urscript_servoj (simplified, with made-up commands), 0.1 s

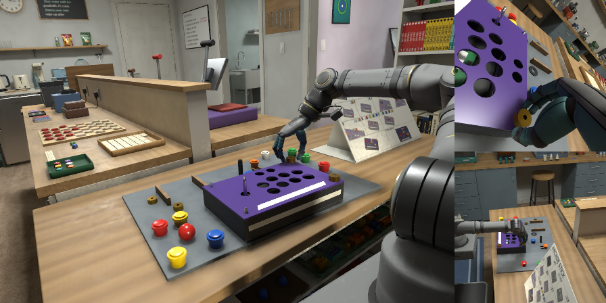R joints 79 67 84 84 -33 68 -66, 502 -145 82, 1 -1 -100, 50 87 -1, 31, tips 13 18 104, 20 61 106, 5 61 105. Torso joints 448. Base. Camera -64 377 358, 83 -47 -31, -51 -86 -6
servoj([1.3863, 1.1640, 1.4685, 1.4582, -0.5800, 1.1926, -1.1440])
rq_move(158)
set_thumb([0.013, 0.018, 0.104])
set_index([0.020, 0.061, 0.106])
set_middle([0.005, 0.061, 0.105])
set_torso([0.448])
set_base([0.000, 0.000, 0.0000])

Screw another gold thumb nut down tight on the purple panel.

servoj([1.1234, 1.2718, 1.4586, 1.0854, -0.6032, 1.6443, -1.6205])
rq_move(188)
set_thumb([0.013, 0.023, 0.104])
set_index([0.020, 0.055, 0.106])
set_middle([0.005, 0.056, 0.105])
set_base([0.000, 0.000, 0.0002])
